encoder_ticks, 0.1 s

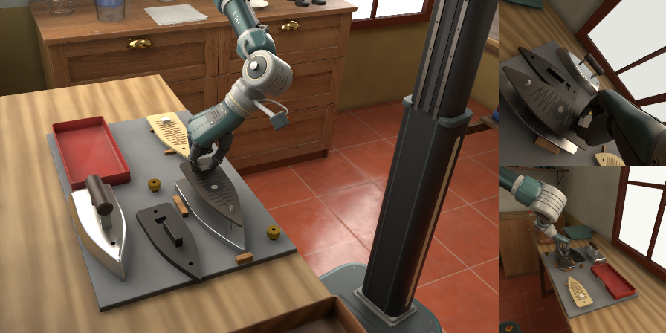R joints 58 33 -106 98 15 -78 99, 486 -106 91, -2 -20 -98, 98 -19 2, 5, tips 14 35 124, 15 64 125, 7 46 61, -10 44 56, -22 42 50. Torso joints 901. Base. Camera 946 622 669, -51 -66 -55, -81 59 5
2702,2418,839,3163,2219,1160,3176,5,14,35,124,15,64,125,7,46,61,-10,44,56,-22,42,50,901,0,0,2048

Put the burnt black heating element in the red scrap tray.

2714,2426,832,3177,2224,1165,3185,0,19,68,108,22,30,108,7,46,62,-10,43,56,-21,42,50,901,0,0,2048
